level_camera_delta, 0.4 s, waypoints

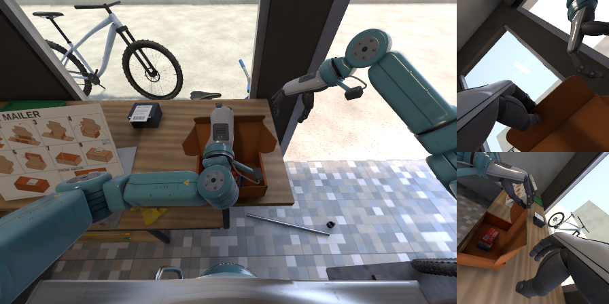R 182 340 407, 0 100 0, -91 0 42, 57, tips 15 11 125, 21 83 125, 4 83 126. L -11 319 368, -3 55 83, 3 83 -55, 0, tips 15 -42 123, 20 -55 126, 3 -55 126. Base. Head 0 52. Camera 596, 0 79 62, 100 0 0

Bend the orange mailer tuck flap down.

R500500501500500500500t500500500i500500500m500500500 L499536489533500502500t502489496i500513495m501508496 B500500500
